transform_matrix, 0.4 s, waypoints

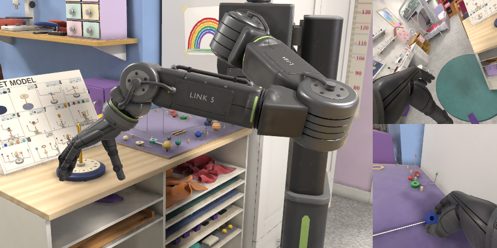R 295 -643 23, 43 11 -90, 26 -96 0, 14, tips 13 20 104, 13 57 105, 5 37 59, -8 34 52, -17 33 47. L 286 470 217, 0 0 -100, -99 -17 0, 81, tips 13 10 103, 18 -89 104, 3 -90 105, -11 -90 102, -24 -88 86. Base. Camera -57 1151 525, 23 -93 -27, -97 -25 2
right matrix: 0.864 0.265 0.428 0.295 0.239 -0.964 0.114 -0.643 0.443 0.003 -0.897 0.023; gripper: 0.014; thumb: 0.013 0.020 0.104; index: 0.013 0.057 0.105; middle: 0.005 0.037 0.059; ring: -0.008 0.034 0.052; little: -0.017 0.033 0.047
left matrix: 0.172 -0.985 0.004 0.286 -0.985 -0.172 0.003 0.470 -0.003 -0.004 -1.000 0.217; gripper: 0.081; thumb: 0.013 0.010 0.103; index: 0.018 -0.089 0.104; middle: 0.003 -0.090 0.105; ring: -0.011 -0.090 0.102; little: -0.024 -0.088 0.086
base: 0.000 0.000 0.000

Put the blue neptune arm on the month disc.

right matrix: 0.839 0.350 0.417 0.311 0.313 -0.937 0.156 -0.614 0.445 0.000 -0.895 0.053; gripper: 0.000; thumb: 0.014 0.036 0.100; index: 0.015 0.042 0.100; middle: 0.005 0.037 0.055; ring: -0.008 0.034 0.049; little: -0.017 0.033 0.045
left matrix: 0.172 -0.985 0.003 0.286 -0.985 -0.172 0.003 0.470 -0.003 -0.004 -1.000 0.217
